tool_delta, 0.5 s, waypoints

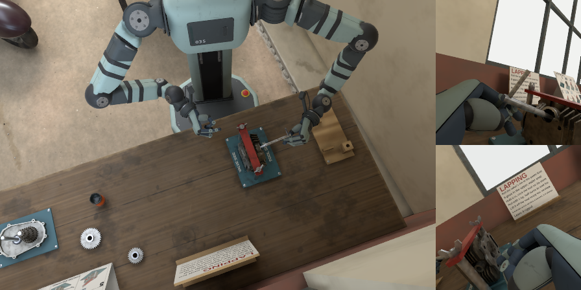R -26 1234 456, 97 17 -16, -16 1 -99, 0, tips 17 37 67, 15 40 104, 5 37 62, -8 34 55. L 199 1230 410, -90 30 -31, -18 41 90, 0, tips 12 -52 97, 18 -35 103, 4 -24 94, -9 -37 46. Base. Camera 1335, -2 95 31, 100 2 0

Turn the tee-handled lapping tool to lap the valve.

R500500499500500500500t500500500i500499500m500500500r500500500 L507506491500501437500t506481485i496514492m500501499r500500501 B500500500
